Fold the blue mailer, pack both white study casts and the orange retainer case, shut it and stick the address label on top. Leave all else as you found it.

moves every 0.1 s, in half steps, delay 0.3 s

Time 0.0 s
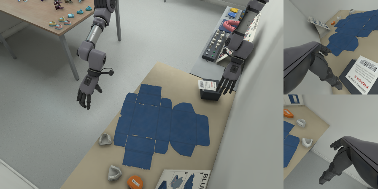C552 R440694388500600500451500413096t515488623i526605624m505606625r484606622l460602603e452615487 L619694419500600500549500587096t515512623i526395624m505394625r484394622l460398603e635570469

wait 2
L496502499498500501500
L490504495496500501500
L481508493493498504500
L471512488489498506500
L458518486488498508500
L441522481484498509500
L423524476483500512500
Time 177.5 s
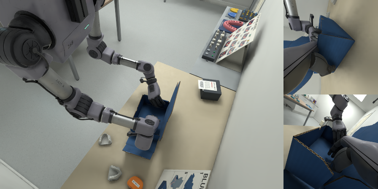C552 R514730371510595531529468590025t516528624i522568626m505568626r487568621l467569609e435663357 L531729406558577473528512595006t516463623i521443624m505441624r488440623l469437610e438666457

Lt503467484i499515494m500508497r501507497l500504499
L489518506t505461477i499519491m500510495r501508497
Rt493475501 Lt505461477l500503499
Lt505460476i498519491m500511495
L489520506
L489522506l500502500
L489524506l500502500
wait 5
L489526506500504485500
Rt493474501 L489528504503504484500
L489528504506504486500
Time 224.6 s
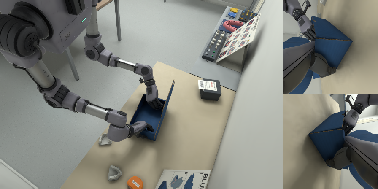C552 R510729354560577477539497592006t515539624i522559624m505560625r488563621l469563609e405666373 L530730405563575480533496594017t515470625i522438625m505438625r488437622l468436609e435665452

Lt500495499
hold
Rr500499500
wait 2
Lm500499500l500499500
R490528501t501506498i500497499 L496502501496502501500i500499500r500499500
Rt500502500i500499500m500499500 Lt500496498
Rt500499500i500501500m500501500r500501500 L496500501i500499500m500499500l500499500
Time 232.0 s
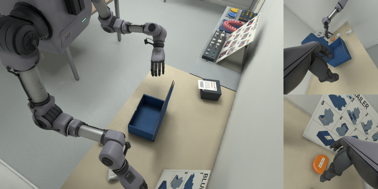C552 R496719292500600500578500437093t514493624i525601626m505601625r484601622l461598605e404665344 L523692441509596473519525595059t515490624i524417625m505416625r486416622l464415609e452656507

R500526500t501506500i500495500m500495500r500495500l501496502
R500510500t500509500i499492500m500492500r501492500l501494503
Rt500510500i499490500m500490500r501490500l502492503
Rt500511500i499490500m500489500r501489500l502491503
Rt500511500i499490500m500489500r501489500l502492501
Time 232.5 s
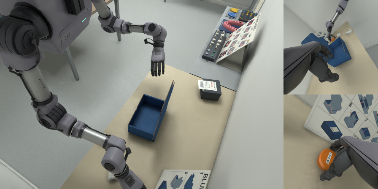C552 R496732292500600500577500437086t515497624i525598626m505598625r485598622l462596606e408665346 L523692441509596473519525595059t515490624i524417625m505416625r486416622l464415609e452656507

Rt500504500i500501500m500501500r500497500l501497501
Rt500511500i500498500m500500499
Rt501518500i500495500m500499499r500502500
Rt501518500i499491501m500495500
Rt501518499i499488500m500492499
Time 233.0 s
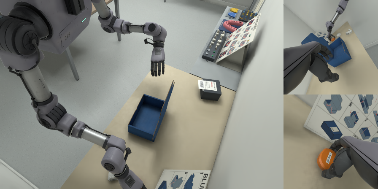C552 R496732292500600500577500436071t515503624i524590626m505589626r486584622l464585609e408665346 L523692441509596473519525595059t515490624i524417625m505416625r486416622l464415609e452656507

Rt501516499r500498500l500499500
Rm500491499
Rt502517499m500493500
hold
hold
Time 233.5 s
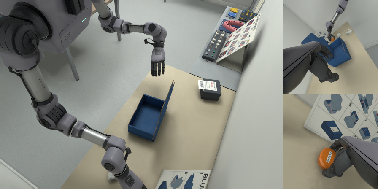C552 R496732292500600500577500436070t514506624i525591625m505590625r486585622l464585610e408665346 L523692441509596473519525595059t515490624i524417625m505416625r486416622l464415609e452656507

R500460500
R499418503
R497398511500492500500
R493402523501484502500
R490408535501476502500
